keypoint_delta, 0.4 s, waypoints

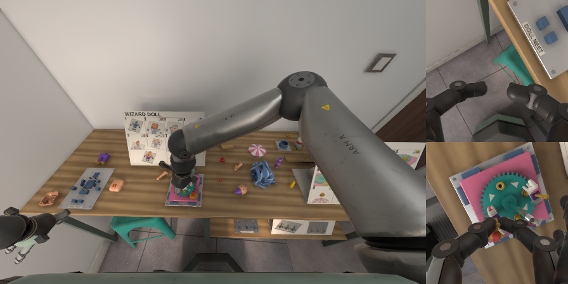R -130 565 292, -18 97 17, 33 -10 94, 0, tips 0 -9 145, 23 78 145, 0 8 147, -23 78 145. L -595 604 141, -36 89 26, 58 -1 82, 20, tips 0 20 129, 23 -103 129, 0 -18 130, -23 -103 129. Base. Head 0 46. Camera 676, 0 72 69, 100 0 0

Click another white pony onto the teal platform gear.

R500500500499500496502499504t500498499i500500500m500502499r500500500 L500500500503500504497500496t500501500i500500501m500500500r500500500 B500500500
